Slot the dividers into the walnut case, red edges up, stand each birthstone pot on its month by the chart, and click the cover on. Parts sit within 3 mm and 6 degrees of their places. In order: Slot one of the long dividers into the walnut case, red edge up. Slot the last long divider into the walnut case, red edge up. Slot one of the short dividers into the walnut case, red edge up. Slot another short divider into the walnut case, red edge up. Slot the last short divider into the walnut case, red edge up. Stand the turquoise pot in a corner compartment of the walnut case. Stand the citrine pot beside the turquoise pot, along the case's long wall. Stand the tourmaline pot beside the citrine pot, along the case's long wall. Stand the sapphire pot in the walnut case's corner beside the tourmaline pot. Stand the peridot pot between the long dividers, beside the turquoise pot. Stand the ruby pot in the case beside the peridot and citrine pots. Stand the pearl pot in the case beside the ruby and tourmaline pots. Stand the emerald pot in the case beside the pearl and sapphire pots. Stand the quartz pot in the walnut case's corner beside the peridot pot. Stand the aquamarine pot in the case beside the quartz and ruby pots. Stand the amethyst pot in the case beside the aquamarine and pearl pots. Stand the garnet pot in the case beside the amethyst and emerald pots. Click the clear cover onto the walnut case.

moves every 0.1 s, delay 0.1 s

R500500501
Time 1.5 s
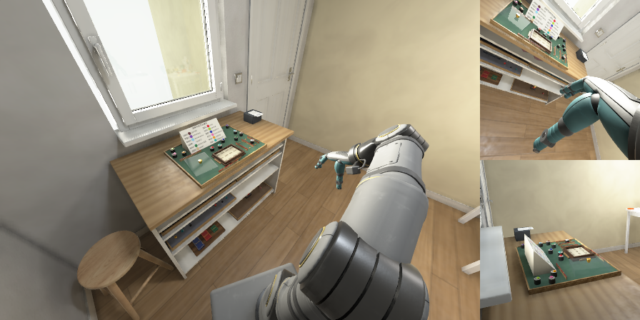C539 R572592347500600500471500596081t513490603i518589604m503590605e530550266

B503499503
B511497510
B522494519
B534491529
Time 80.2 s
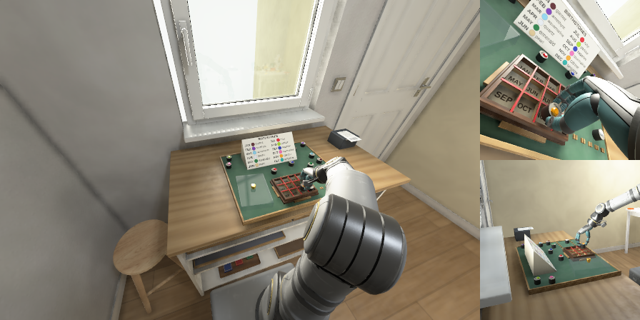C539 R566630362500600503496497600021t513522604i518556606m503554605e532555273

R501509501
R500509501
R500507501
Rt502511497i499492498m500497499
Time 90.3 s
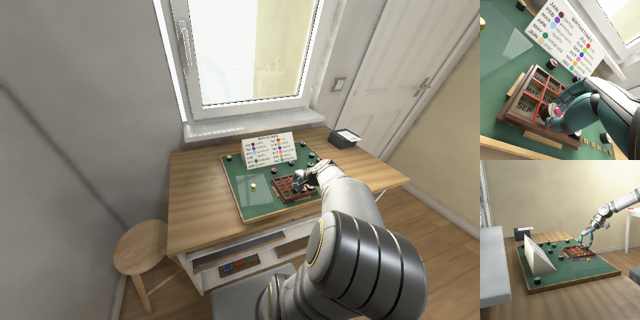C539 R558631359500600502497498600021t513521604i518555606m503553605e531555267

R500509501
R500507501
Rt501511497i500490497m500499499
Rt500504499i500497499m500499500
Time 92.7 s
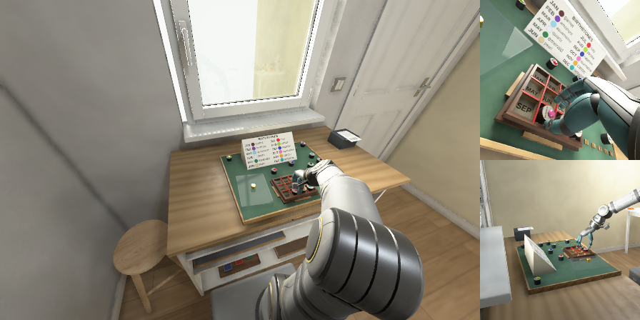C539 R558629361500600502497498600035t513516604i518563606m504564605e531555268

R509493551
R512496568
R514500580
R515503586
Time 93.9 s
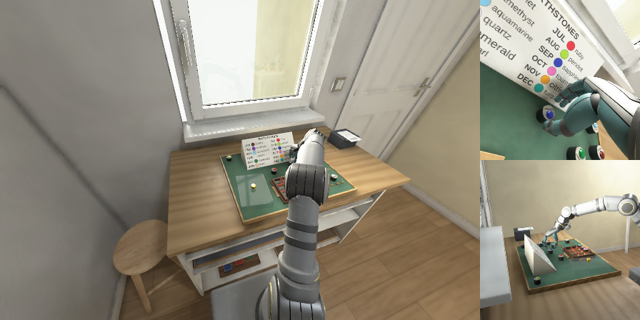C539 R567632408500600502497498600037t513515604i518564606m504564605e537573311

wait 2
R500503500
R501506501
R501510501
R501512501
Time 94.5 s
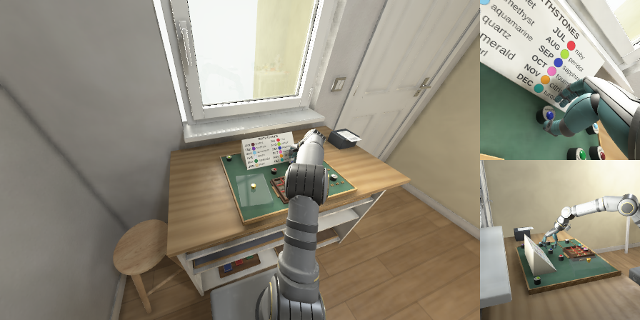C539 R567633408500600502497498600037t513515604i518564606m504564605e537573312

R500511500
R500509500t500503500i500496500m500497500
Rt500505500i500494500m500495500
R500503500t500505500i500494500m500495500
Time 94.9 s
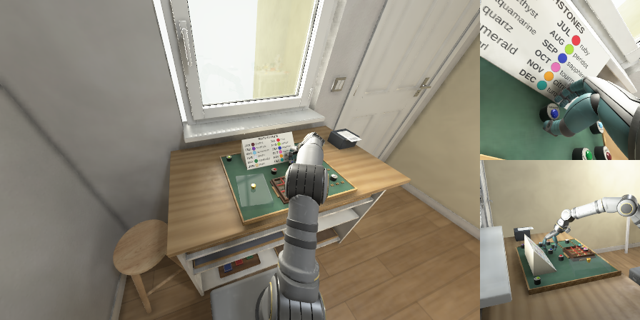C539 R567636408500600502497498600034t513516604i518562606m504563605e537574312

Rt500504500i500493500m500495500
Rt500504500i500493500m500495500
Rt500499500i500498499m500495500
Rm500495500
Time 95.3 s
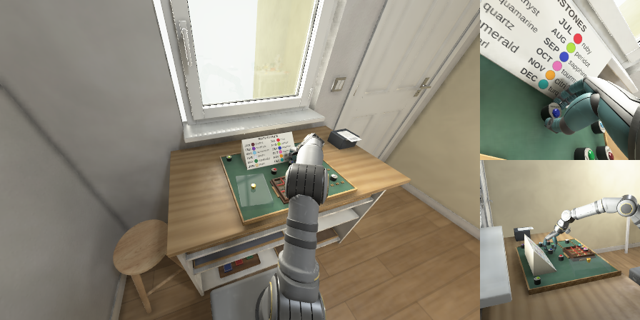C539 R567637408500600502497498600024t513520605i518557606m504556605e537574313

Rm500495500
Rt500502500m499500500
Rt501508499i499496499m500499499
Rt501514497i499492498m500498498
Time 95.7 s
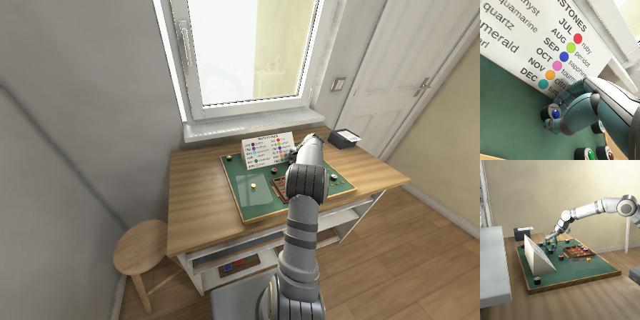C539 R567637408500600502497498600024t513518605i518556605m504553606e537574313

Rt501516496i499490498m500495498
R500498500t501512497i500491498m500496498
R499492499t500509498i500493498m500497499
R498484495
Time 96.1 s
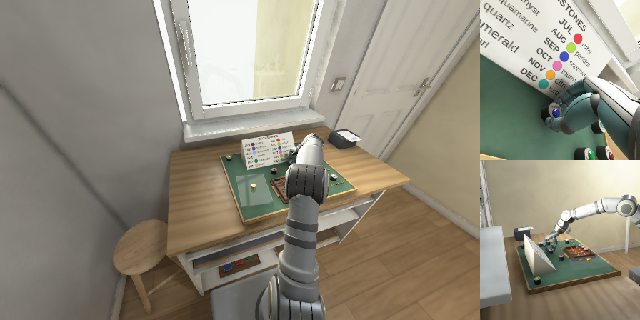C539 R567637408500600502497498600021t513521604i518556605m503553605e537574312

R495472485
R490464471
R484465453
R479474437
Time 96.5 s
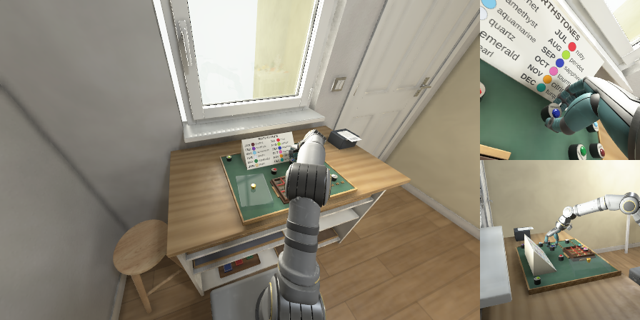C539 R565629403500600502497498600022t512520604i518556605m503553605e535567305

R475486426t501511497i500492498
R473494419t501513497i500491498m500496499
R472499417t501514496i499490497
R472501420i499490497
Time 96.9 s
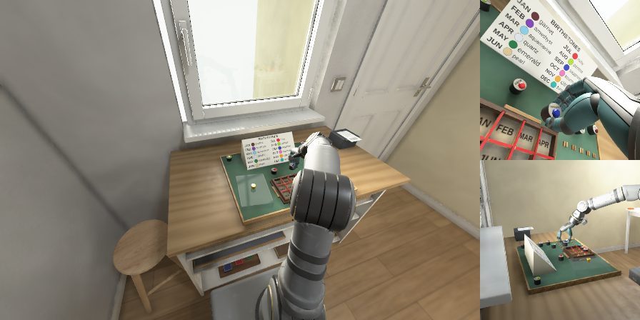C539 R558623381500600503497497600021t512521604i518555605m503553605e531556281

R475507430499499500500
R480512444m501496498
R487517463
R493518478
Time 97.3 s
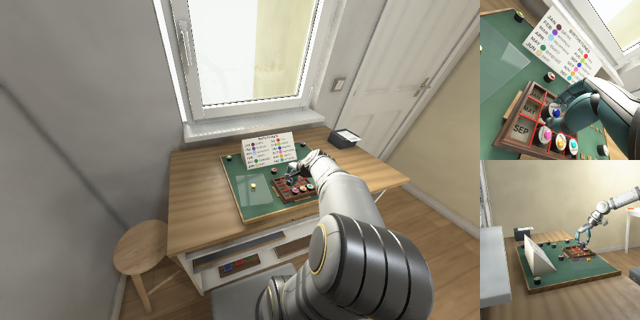C539 R550625360500600503496497600021t512521604i518555605m503553605e532555261

R496514490
hold
hold
hold
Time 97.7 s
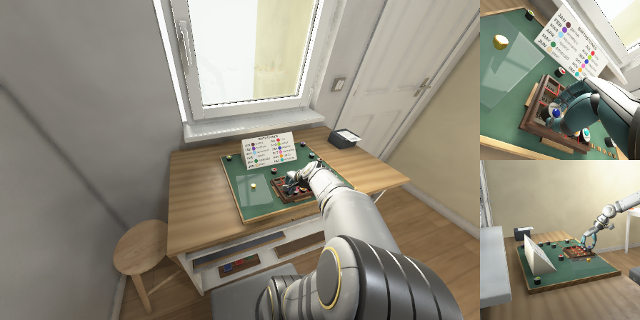C539 R549629356500600503496497600021t512521604i518555605m504553605e532555259

hold
R501502502
R501504502
R501507502
R501509501
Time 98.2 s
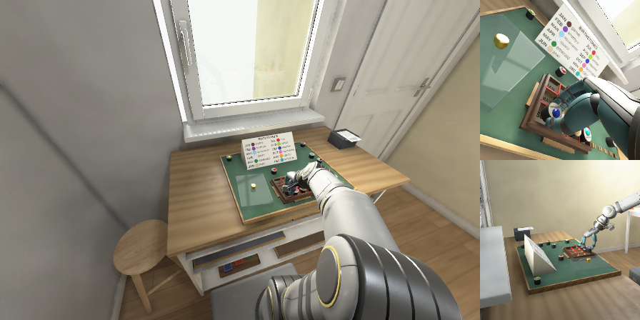C539 R549630356500600502496498600021t512521604i518555605m504553605e532555260

R500510501
R500509501
R500507501
Rt501510498i500492498m500497499
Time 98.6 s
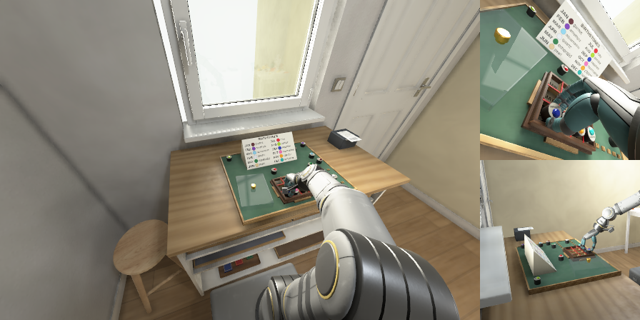C539 R549633357500600502496498600021t512521604i518555605m504553605e532555261

Rt500504500i500497500m500499500
Rt500499500i500501500m500501500
Rt500499500i500501500m500501500
Rt500498500i500502500m500502500
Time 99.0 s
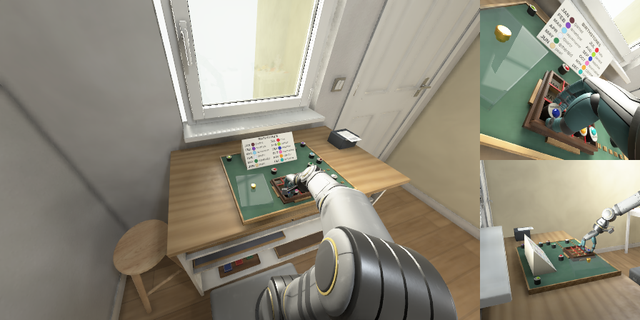C539 R549634357500600502496498600023t512520604i518557606m504554605e532555261

Rt500497500i500502500m500502500
Rt500496500i499503500m500503500
Rt500495500
hold
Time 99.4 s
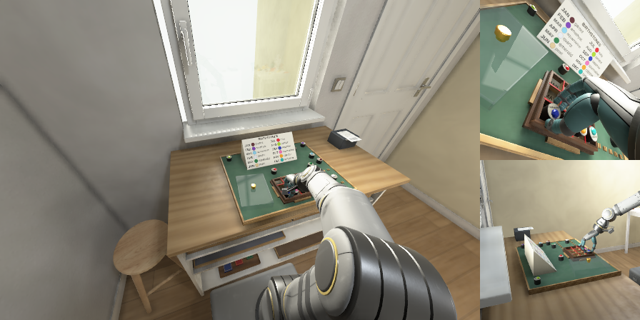C539 R549634357500600502496498600029t512517604i518560606m503557605e532555261

Rt501500500i500501500m500504500
Rt501502500
hold
Ri500501500
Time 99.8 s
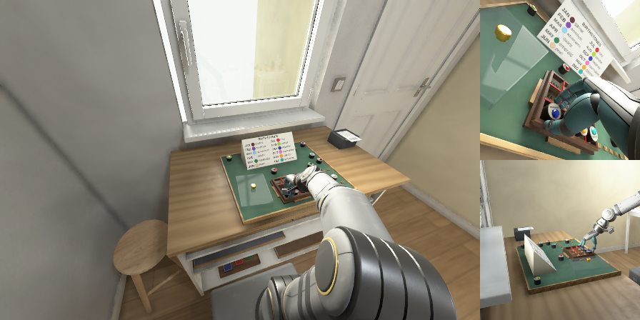C539 R549634357500600502496498600032t513517604i518562606m503561605e532555261

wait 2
R500493501
R499484501
R495468506
R488455512t500498501i500502500m500503500
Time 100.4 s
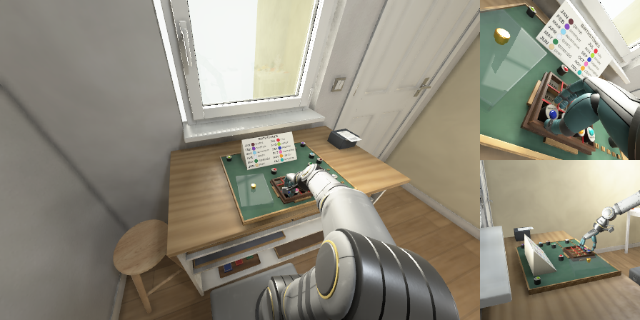C539 R549630357500600502496498600032t513517604i518562606m503561605e532555260

R475453525
R462458537t500498500
R449472550
R439485559
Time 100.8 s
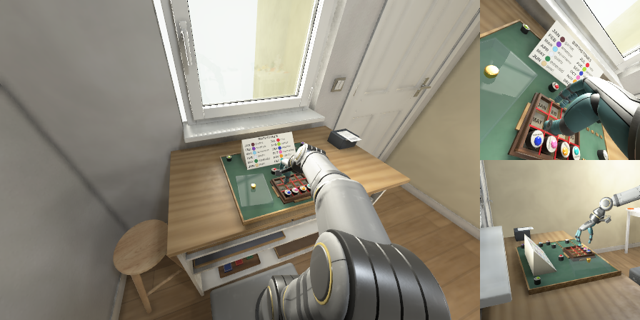C539 R539617366500600502496498600036t512515605i518564606m503564605e530555264

R433494565
R430498567
R430500568
R430503568
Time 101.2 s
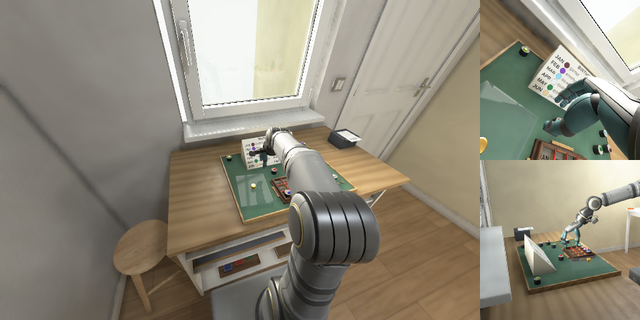C539 R519615386501600501496499600037t512515604i518564606m503564605e527556282

R430511568
R431521567
R435535563
R442544556
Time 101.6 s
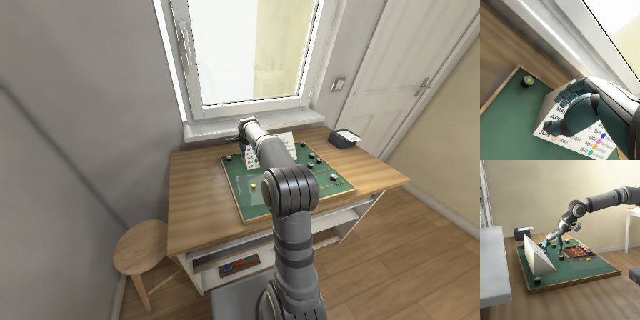C539 R498620407500600501496499600037t512515604i518564606m503564605e519567304

R455542543
R468534531
R482521518
hold
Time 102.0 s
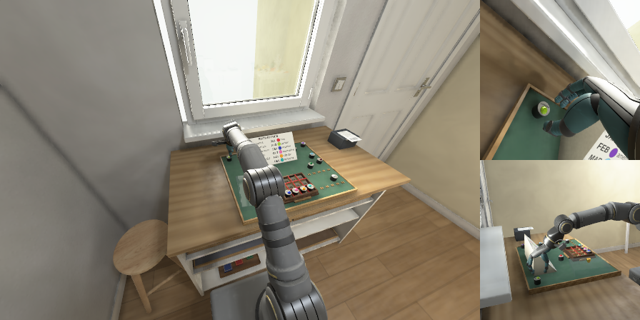C539 R486631419500600502496498600037t512515604i518564606m503564605e512580317

hold
hold
hold
hold
hold
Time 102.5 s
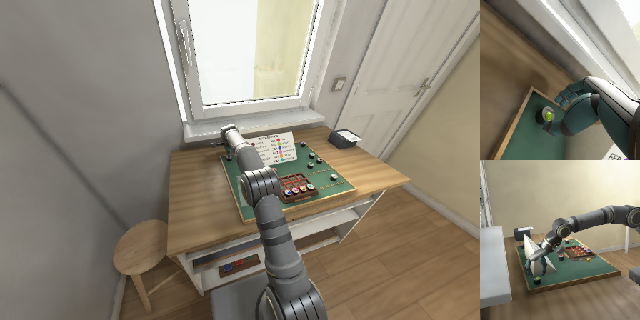C539 R485632420500600502496498600037t512515604i518564606m503564605e512582317

hold
R501499500
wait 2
R501502500
R501505500
R501509500
R501512500
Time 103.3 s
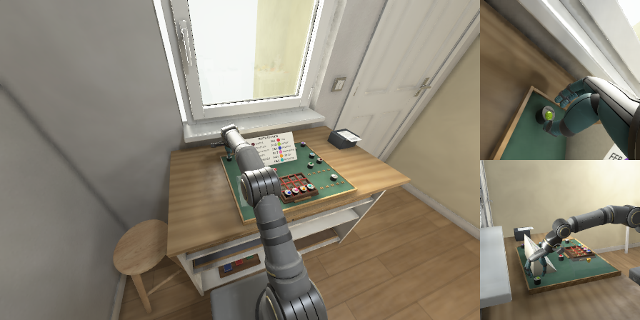C539 R485633420500600502496498600037t512515604i518564606m503564605e512581317

R501512500
R501510500t500503500i500496500m500497500
Rt500505500i500494500m500495500
Rt500505500i500494500m500495500
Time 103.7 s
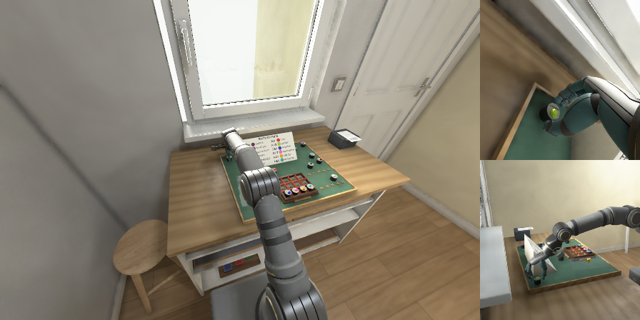C539 R485636420500600502496498600034t512516604i518562606m503563605e512582318

Rt500505500i500494500m500495500
Rt500504500i500494500m500495500
Rt500499500i500499500m500495500
Ri500499499m500495500
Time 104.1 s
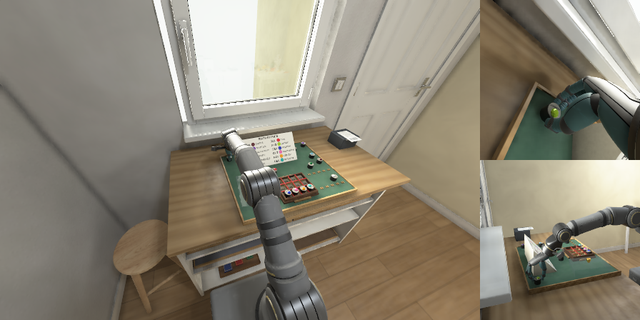C539 R485637420500600502496498600024t512520605i518557606m503556605e512582318

Rm500495500
Rm500495500
Rt501503500i500498500m500499500
Rt501509499i500495499m500499499
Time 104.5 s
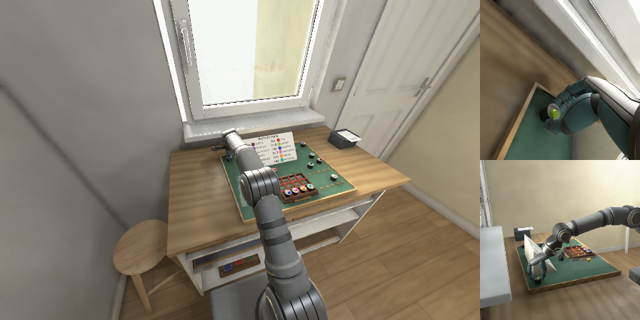C539 R485637420500600502496498600024t512518605i518556605m503552606e512582318

hold
R500499500t500509498i500495498m500498498
R500493500t500510497i500494498m500497498
R501483499i499493499
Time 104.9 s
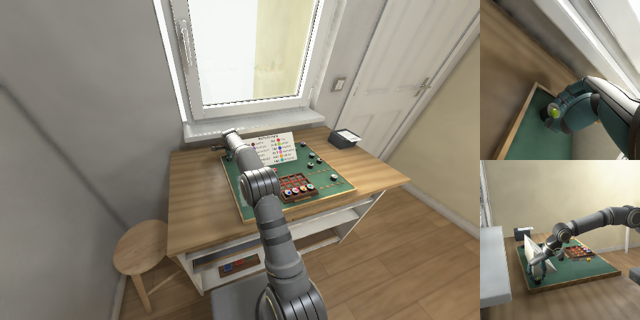C539 R485636419500600502496498600021t512520604i518556605m503552605e512582318

R506467497501498501500t501510498i499493498
R515452493501495501500
R530440485500490500500
R545435476500485500500
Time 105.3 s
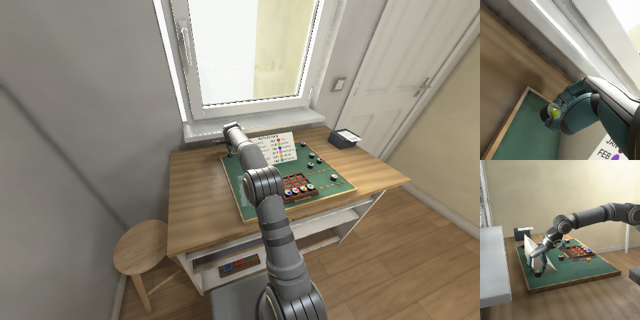C539 R489624418500600503492497600021t512520604i518555605m503552605e515577315

R561440468500480500500
R572450462500476500500t501511497i500492498
R577466459500473500500t501513497i500491498
R580481458500472500500t502514496i500490497m500496499
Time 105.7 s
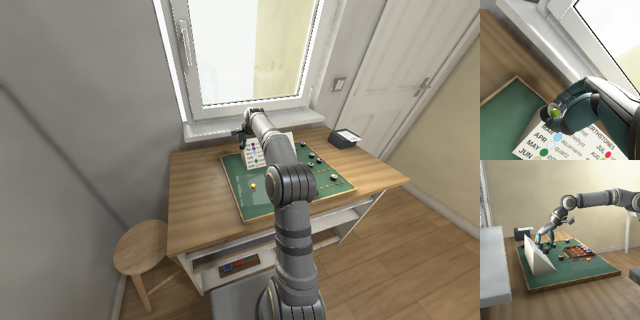C539 R506609409499600503473497596021t512520604i518555605m503552605e525568307

R580492458500472500500i499490497
R581498458500472500500
R581504457500472500500
R581512458500471500500
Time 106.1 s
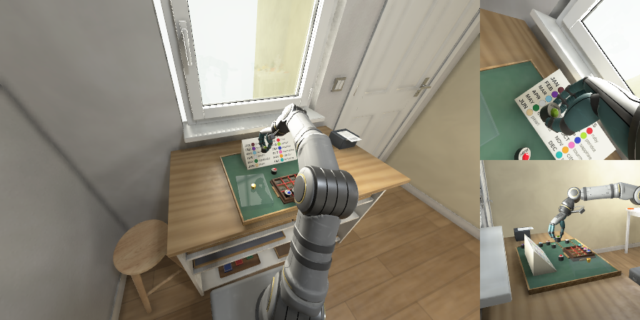C539 R530606396499600503446497584020t512521604i518555605m503551605e537563297

R581527458499471500500
R581541458499472500500
R576551461499474500500
R568555464500477500500
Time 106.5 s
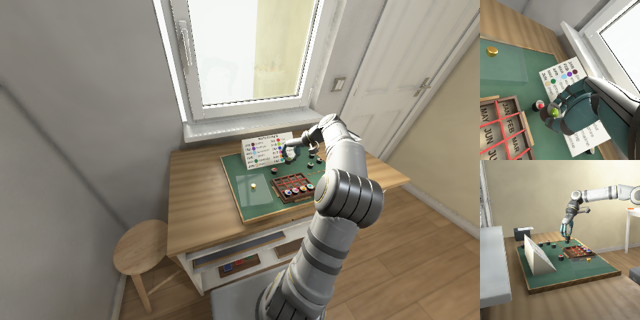C539 R558616381498600502421497562020t513521604i518555605m503551605e550565295

R552547473500482500500
R536535480500487500500t500511497i500491497m501498499
R521521489t500510498i500492498
Rt500509498
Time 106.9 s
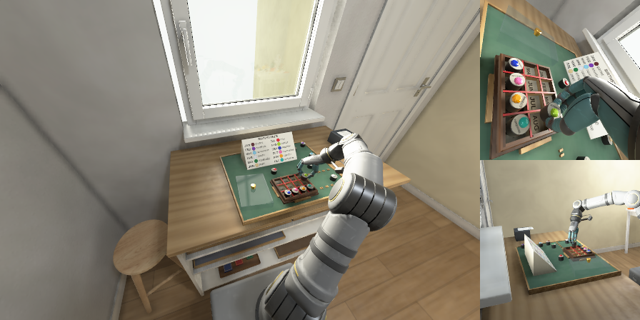C539 R572629374497600502412497548020t512520604i518555605m503552605e558570297

Ri499493498
Rt501510498
hold
hold
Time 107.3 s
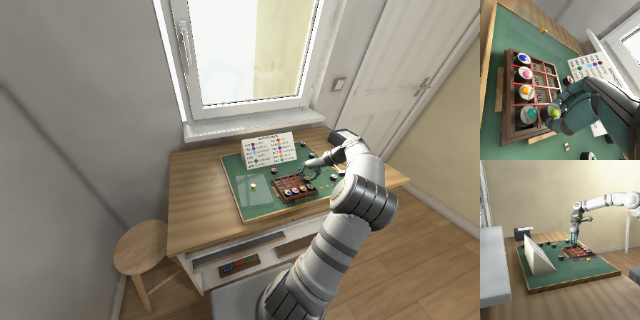C539 R573630373498600502412497547021t512520604i518555605m504552605e558570297

hold
hold
R499500500
hold
hold
R499500501
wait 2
R499500501
R499500502t502510498m500499500
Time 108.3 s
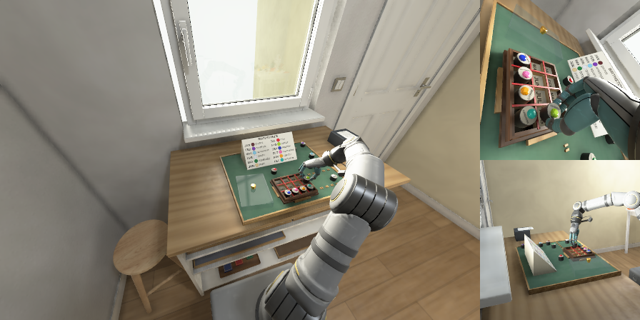C539 R572630373498600502412497547021t512520604i518555605m504552605e558570297

R498502502
R499503502
R499506502
R499507501
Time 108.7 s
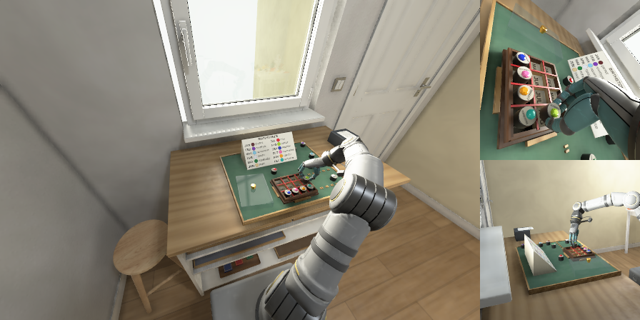C539 R572630374498600502412497547021t512520604i518556605m503552605e558571298

R500508501
R500507500
R500506500
Rt501507499i500494499
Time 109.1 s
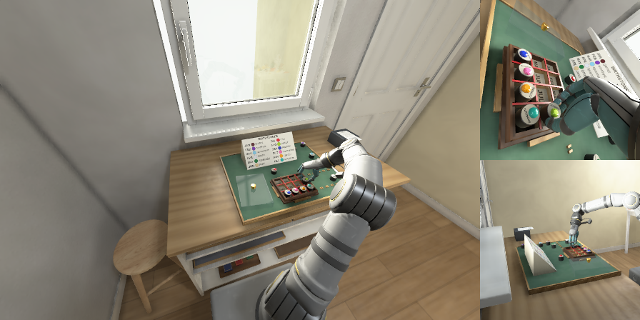C539 R572633374498600502412497547021t512520604i518556605m503552605e559571298

Rt500502500i500498500m500499500
Rt500499500i500501500m500501500
Rt500499500i500501500m500502500
Rt500498500i500502500m500503500
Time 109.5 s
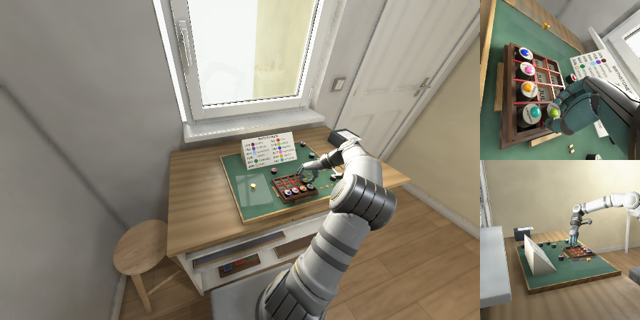C539 R572634374498600502412497547024t512519604i518557605m503553605e559571298

Rt500498500i500502500m500503500
Rt500497500i500504500m500504500
Rt500498500m500507500
Rt501500500
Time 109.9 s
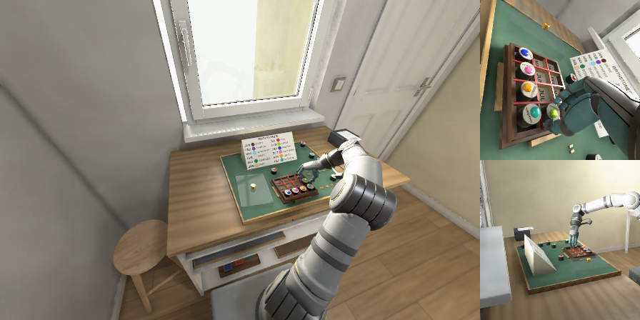C539 R572634374498600502412497547029t512516604i518560606m503557605e559571298

hold
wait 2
R500497501
R500494501
R498488501
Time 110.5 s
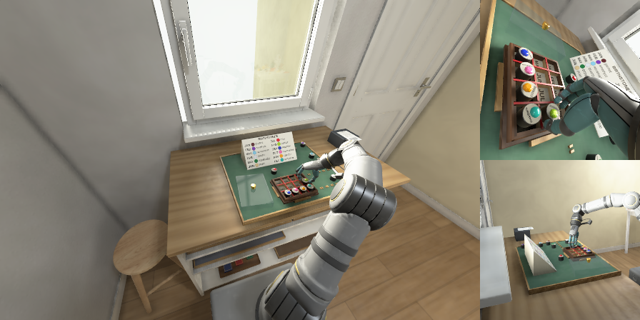C539 R572634374498600502412497547032t513517604i518561606m503562605e559571298

R495484503t500498500i500503500m500502500
R485484509
R473488518
R455494529
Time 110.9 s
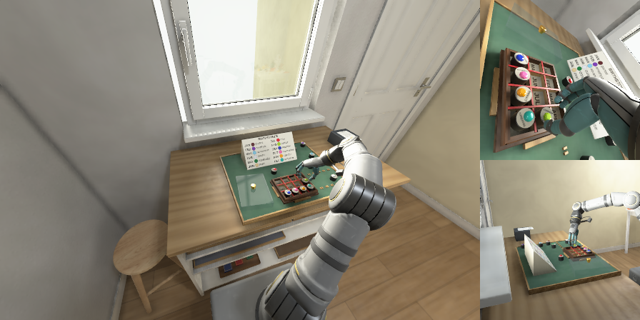C539 R570629375498600502412497547036t513515604i518564606m503563605e557570298

R442499538
R435505541
R438509540
R450511532
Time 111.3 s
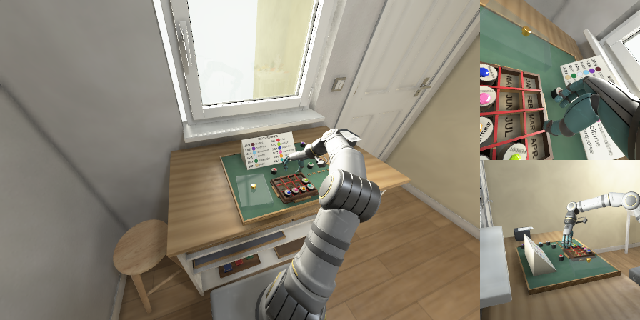C539 R553629386498600501412498547036t513515604i518564606m503564605e552572304

R464510523
R479506513500500500500
hold
R496501502
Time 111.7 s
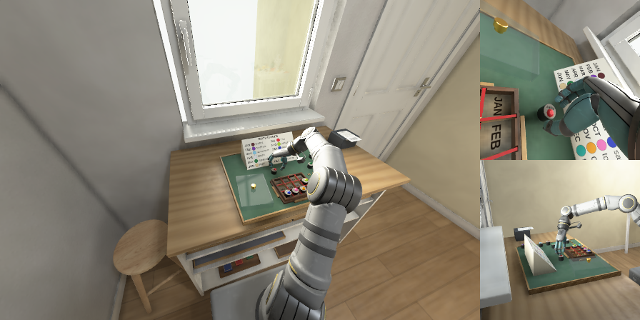C539 R542632393498600501412498547036t513515604i518564606m503564605e550574308

hold
hold
hold
R501503500
R501506500
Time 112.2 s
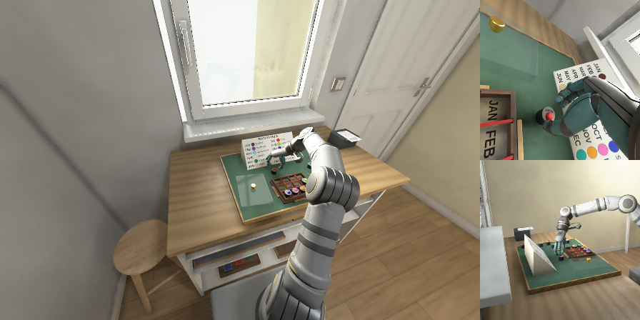C539 R541632394498600501412498547036t513515604i518564606m503564605e550574308

R501510501500499501500
R500512501
R500511501
R500509500500500500500t500503500i500496500m500497500
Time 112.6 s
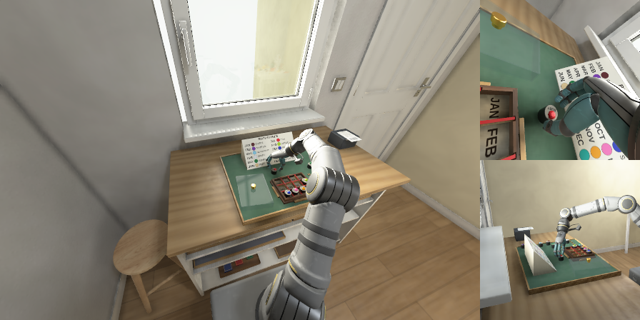C539 R541635394497600501411497546036t513515604i518564606m503564605e551575309

Rt500505500i500494500m500495500
Rt500505500i500494500m500495500
R500501500t500504500i500494500m500495500
Rt500504500i500494500m500495500
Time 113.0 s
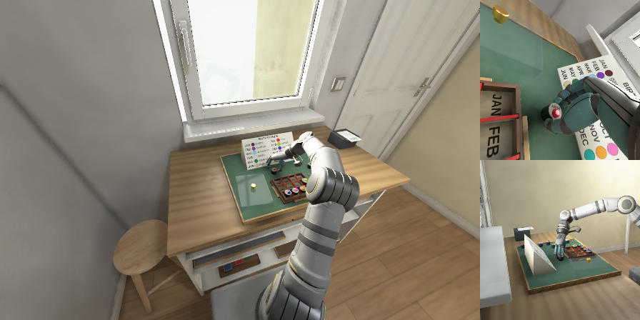C539 R542637394497600501411497546027t513520604i518558606m503559605e551575309

Rt500499500i500499500m500495500
Rm500495500
Rt500502500i499496499m500499500
Rt500509498i499493498m500499499
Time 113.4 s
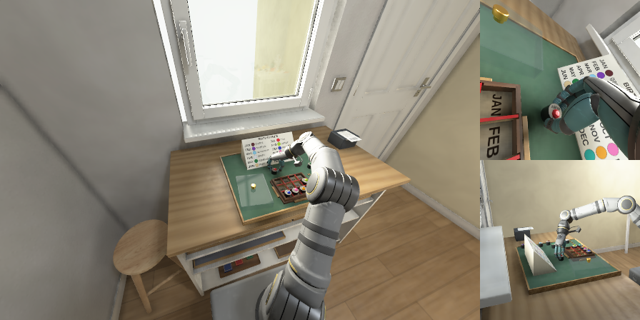C539 R541637394497600501411497546024t513519605i518556606m503554606e551575309

Rt501513498i499491498m500498499
R501499500t501512497i500492498
R502493499m500497499
R504485496i500491498
R513477486t501511497
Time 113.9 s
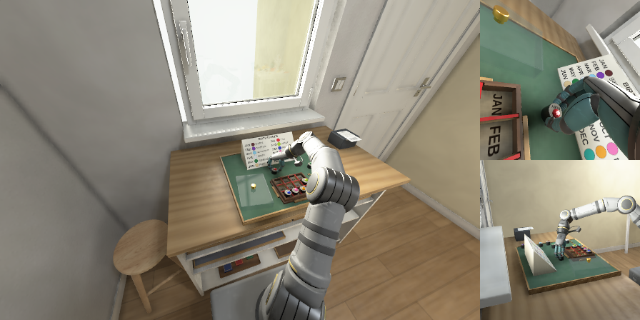C539 R542635394497600501411497546022t513521604i518556606m503554605e551575309

R524474475
R539479460t501512497
R549487449i499490497
R550494448
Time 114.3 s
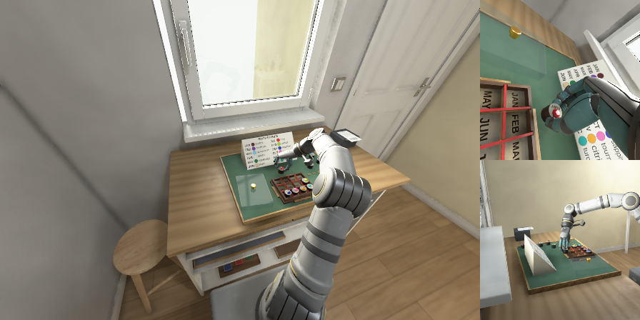C539 R552629384497600502411497546021t512521604i518556606m503554605e552569301

R543498454t502514497i499489497m501496498
R530502468t502515496
R518505481i499489496
R509506491
